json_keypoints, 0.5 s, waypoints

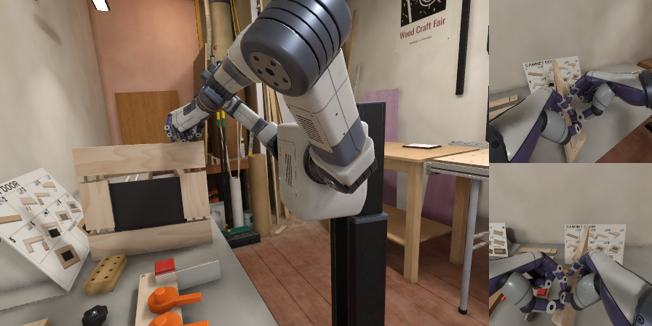R 429 -38 341, 2 64 -77, 100 0 3, 20, tips 18 21 124, 16 69 124, 6 44 74, -10 40 66, -21 39 60. L 404 -27 337, 2 -64 -77, -100 0 -3, 6, tips 21 -30 123, 18 -58 122, 7 -43 71, -10 -41 63, -22 -40 57. Base. Camera 359 720 386, -15 -97 -18, -98 16 -8
{"right": {"points": [425.6, -113.9, 433.1, 408.6, -37.5, 339.9, 448.6, -37.5, 341.2], "thumb": [17.7, 21.2, 124.3], "index": [16.4, 68.9, 124.4], "middle": [6.3, 43.5, 74.0], "ring": [-9.7, 40.4, 65.9], "little": [-21.3, 39.4, 59.6]}, "left": {"points": [401.1, 50.3, 429.0, 390.7, -26.5, 336.5, 416.8, -26.6, 337.3], "thumb": [20.9, -29.7, 123.3], "index": [17.6, -58.3, 122.0], "middle": [6.5, -43.4, 71.3], "ring": [-9.8, -40.9, 63.2], "little": [-21.7, -39.6, 57.3]}, "base": [0.0, 0.0, 0.000]}

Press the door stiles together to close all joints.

{"right": {"points": [440.5, -114.9, 445.7, 405.5, -40.9, 350.9, 477.3, -41.6, 351.0], "thumb": [6.2, 5.5, 123.9], "index": [8.8, 100.2, 122.8], "middle": [5.7, 43.6, 73.6], "ring": [-9.7, 40.4, 66.0], "little": [-21.1, 39.4, 59.7]}, "left": {"points": [407.2, 46.4, 431.0, 388.8, -27.7, 336.6, 425.9, -27.8, 336.7], "thumb": [14.9, -24.3, 123.9], "index": [15.1, -68.9, 125.6], "middle": [6.5, -43.5, 72.4], "ring": [-9.9, -40.0, 64.6], "little": [-21.5, -39.7, 57.5]}}
